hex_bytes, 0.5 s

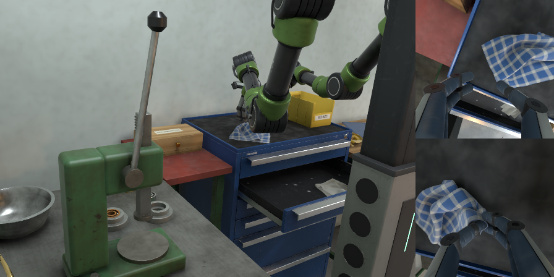R 314 469 1696, -20 98 0, 72 15 67, 0, tips 0 -5 145, 12 3 147, -12 3 147. L 185 416 1507, -3 100 4, 60 -2 80, 40, tips 0 29 146, 12 -28 147, -12 -28 147. Base. Camera 1489, 2 33 95, 100 -6 0

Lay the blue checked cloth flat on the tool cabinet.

800800800800800800FFF8008008008008008008008008006F6A098E0831794682AFC800800800800800800800800800800800800
